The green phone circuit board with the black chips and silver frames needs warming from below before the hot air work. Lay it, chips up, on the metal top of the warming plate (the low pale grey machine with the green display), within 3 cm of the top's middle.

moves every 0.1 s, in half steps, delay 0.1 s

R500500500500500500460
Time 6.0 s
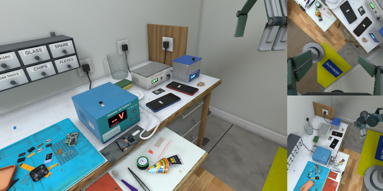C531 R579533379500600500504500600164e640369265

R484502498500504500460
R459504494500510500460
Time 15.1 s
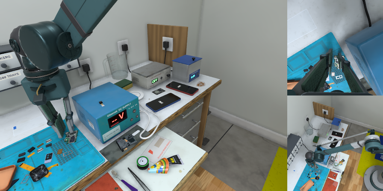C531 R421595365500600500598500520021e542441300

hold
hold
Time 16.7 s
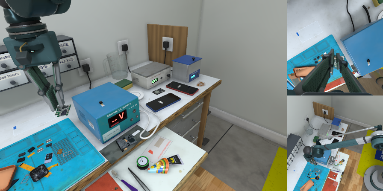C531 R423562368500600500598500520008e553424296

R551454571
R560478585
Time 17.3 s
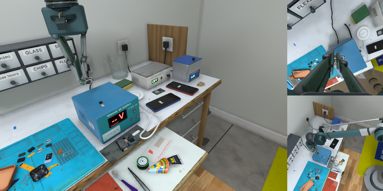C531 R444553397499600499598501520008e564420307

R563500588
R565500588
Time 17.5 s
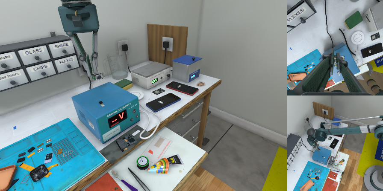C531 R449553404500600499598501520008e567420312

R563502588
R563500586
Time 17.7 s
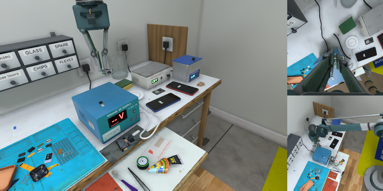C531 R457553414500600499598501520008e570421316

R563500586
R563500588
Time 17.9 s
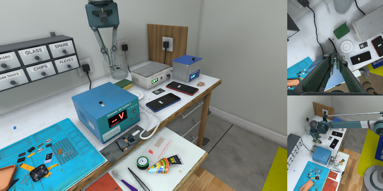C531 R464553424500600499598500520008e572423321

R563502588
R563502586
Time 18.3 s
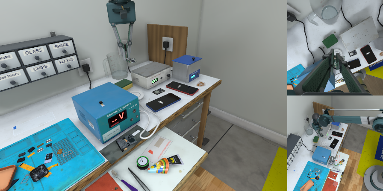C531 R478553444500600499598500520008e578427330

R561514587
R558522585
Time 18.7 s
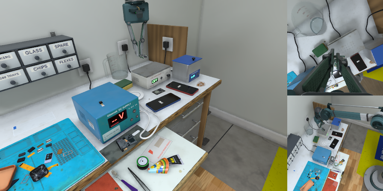C531 R492557463500600499598500520008e583435340

R532552545
R516546525
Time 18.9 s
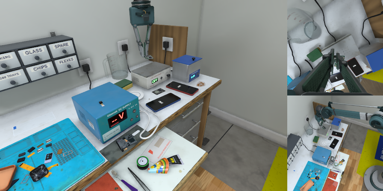C531 R497562469499600499598501520008e583439344

R507532509
R500516500
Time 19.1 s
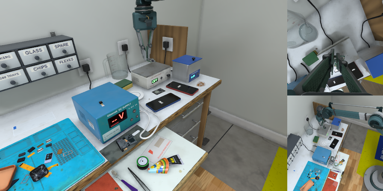C531 R499568472500600500598500520008e583441345

hold
hold
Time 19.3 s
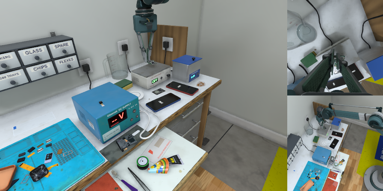C531 R499568472500600500598500520008e583441345

R500500500
R500502500
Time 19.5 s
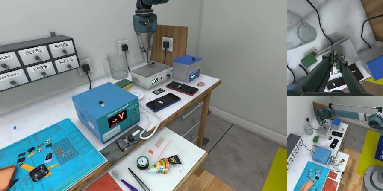C531 R499568471500600500598500520008e583441345

R500514500
R500526500
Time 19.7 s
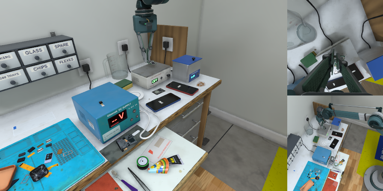C531 R499569471500600500598500520008e583442346

R500530500
R500526500
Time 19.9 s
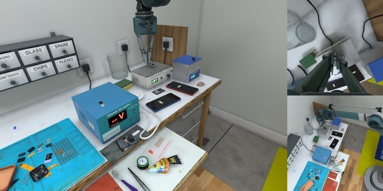C531 R499572471500600500598500520008e583443346

R498518500
R498512500
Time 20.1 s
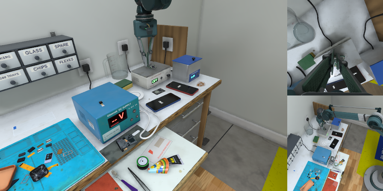C531 R499575471500600500598500520008e582444347

R500506500
R500504500
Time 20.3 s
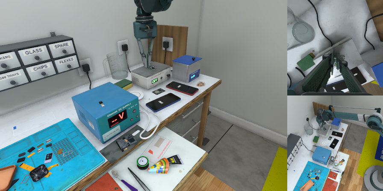C531 R498576471500600500598500520008e582445347

hold
hold
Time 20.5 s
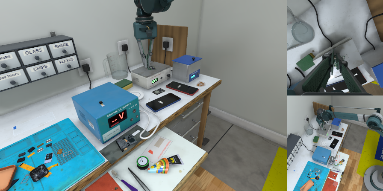C531 R498576471500600500598500520008e582445347

R500502500500500500510
R500502500500500500508
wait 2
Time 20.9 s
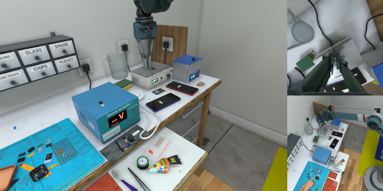C531 R498576471501600500598499520008e582445347

hold
hold
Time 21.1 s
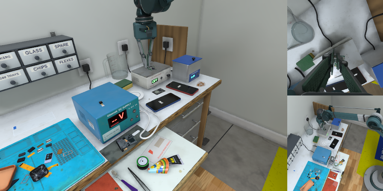C531 R498576471501600500598499520016e582445347

R500490500500500502540
R500466500500500502540
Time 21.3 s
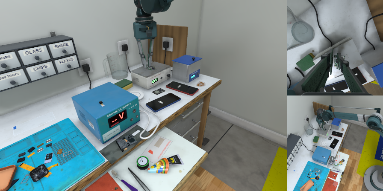C531 R498575471500600500598500520016e582444347

R502436500500500500540
R500412500500500500540
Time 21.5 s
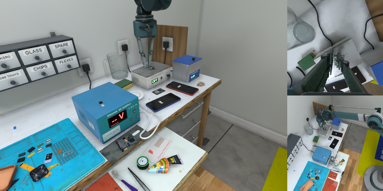C531 R498571471500600500598500520019e583441345

R500408500500500500533
R500422500
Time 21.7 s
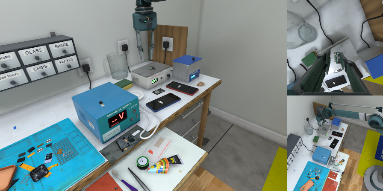C531 R499558471500600500598500520056e584438344

R500452500
R500478498
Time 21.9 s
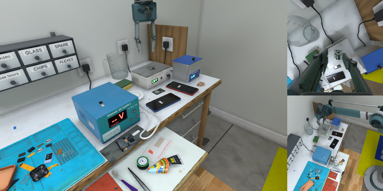C531 R498553471500600500598500520058e585435342

hold
hold
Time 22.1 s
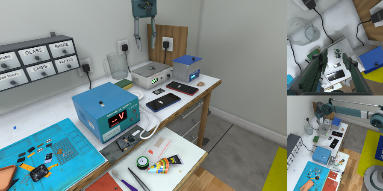C531 R498551471500600500598500520060e585435342

hold
hold
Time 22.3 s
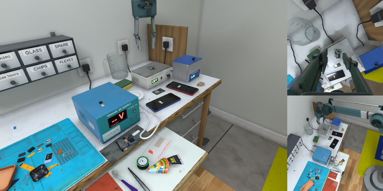C531 R498551471500600500598500520060e585435342

hold
hold
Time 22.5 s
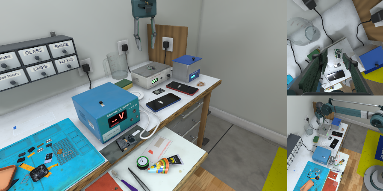C531 R498551471500600500598500520060e585435342

hold
hold
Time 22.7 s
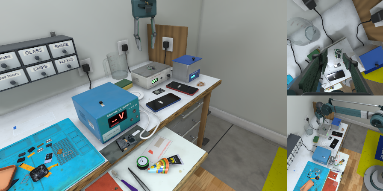C531 R498551471500600500598500520060e585435342

hold
hold
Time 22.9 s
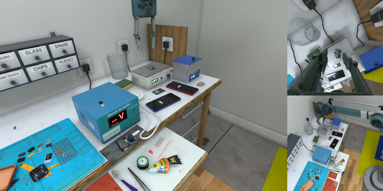C531 R498551471500600500598500520060e585435342

done
